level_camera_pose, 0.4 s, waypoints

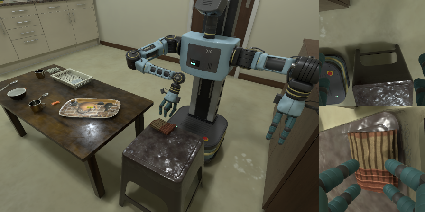R 46 650 852, -32 88 -34, 61 47 64, 30, tips 19 -23 131, 19 24 131, -19 23 131, -19 -23 131. L 428 428 483, 0 100 0, -61 0 -79, 112, tips 19 66 131, 19 -66 131, -19 -66 131, -19 66 131. Camera 705, 1 57 82, 100 -1 0
R512663463468588466561547564030t500500500i500500500m500500500r500500500 L607607371500600500439500421112t500500500i500500500m500500500r500500500

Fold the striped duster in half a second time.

R510659462473595482589532533031t500499500m500501500
